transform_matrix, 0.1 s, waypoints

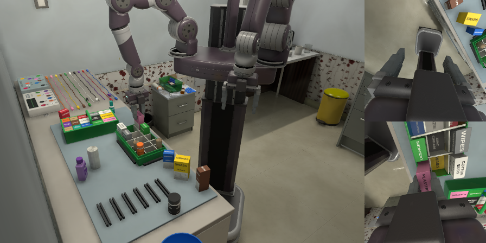R 213 -353 121, 0 0 -100, 77 -64 0, 27. L 336 100 299, 0 0 -100, 0 -100 0, 94. Base. Camera 1185 134 718, -83 -24 -50, -28 96 2
right matrix: 0.643 0.766 -0.002 0.213 0.766 -0.643 0.003 -0.353 0.001 -0.003 -1.000 0.121; gripper: 0.027
left matrix: 1.000 0.000 -0.002 0.336 0.000 -1.000 0.002 0.100 -0.002 -0.002 -1.000 0.299; gripper: 0.094
base: 0.000 0.000 0.000

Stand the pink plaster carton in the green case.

right matrix: 0.643 0.766 -0.002 0.212 0.766 -0.643 0.002 -0.352 0.001 -0.003 -1.000 0.105; gripper: 0.026
left matrix: 1.000 0.000 -0.001 0.336 0.000 -1.000 0.001 0.100 -0.001 -0.001 -1.000 0.299
